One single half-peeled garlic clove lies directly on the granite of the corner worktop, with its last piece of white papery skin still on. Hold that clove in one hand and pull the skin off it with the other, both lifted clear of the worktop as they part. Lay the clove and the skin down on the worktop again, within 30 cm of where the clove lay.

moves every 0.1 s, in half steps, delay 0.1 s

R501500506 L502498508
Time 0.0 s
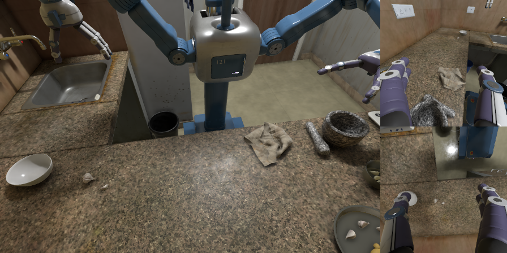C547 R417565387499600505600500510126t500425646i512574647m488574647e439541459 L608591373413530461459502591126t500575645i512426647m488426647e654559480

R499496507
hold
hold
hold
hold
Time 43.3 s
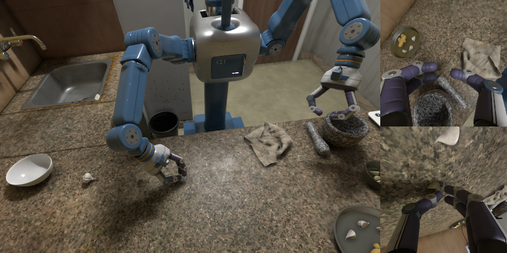C547 R483645333553585500554466577010t500485646i512512647m488512647e459567413 L596610356472581448435524572022t500520629i512481631m488481631e607533467

R486438513
R480426518
R477424522i500502500
R477430522
R479442521
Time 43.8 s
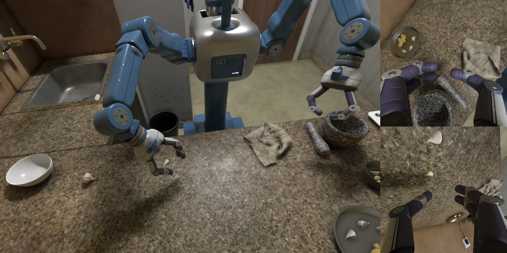C547 R480629335553585500554466577044t500469646i512530647m488530647e457560418 L596610357472581448435524572022t500520629i512481631m488481631e607533467

R485462516
R492482511
hold
hold
R501500506
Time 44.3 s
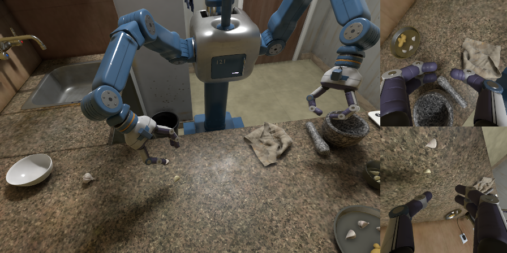C547 R477620337553585500554466577044t500469646i512530647m488530647e455557421 L596610357472581448435524572022t500520629i512481631m488481631e607533467

hold
hold
hold
hold
hold
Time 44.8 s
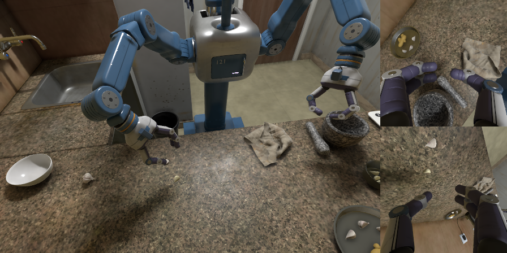C547 R477620337553585500554466577044t500469646i512530647m488530647e455557421 L596610357472581448435524572022t500520629i512481631m488481631e607533467

hold
hold
hold
hold
hold
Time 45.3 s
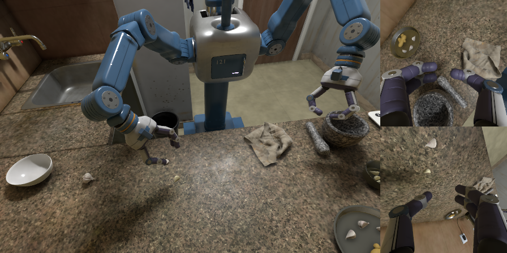C547 R477620337553585500554466577044t500469646i512530647m488530647e455557421 L596610357472581448435524572022t500520629i512481631m488481631e607533467

done
